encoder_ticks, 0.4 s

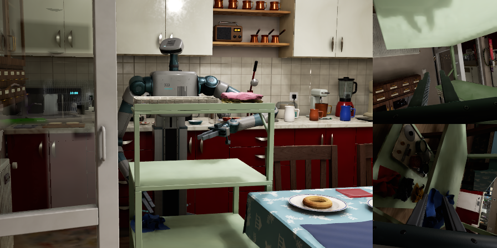R joints -20 23 -26 86 -141 -3 -112, 415 -191 511, 80 36 -48, 46 14 87, 36. L joints 44 59 -76 127 -12 -8 -111, 531 77 947, 50 -85 -17, 86 51 0, 26. Torso joints 709. Base. Camera 2793 -467 1301, -97 20 -12, 20 98 1
1821,2312,1756,3030,445,2012,773,36,2545,2721,1186,3492,1911,1960,786,26,709,0,0,2048

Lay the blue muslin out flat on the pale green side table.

1867,2312,1739,3001,433,2036,759,36,2545,2721,1186,3492,1911,1960,786,26,709,0,0,2048
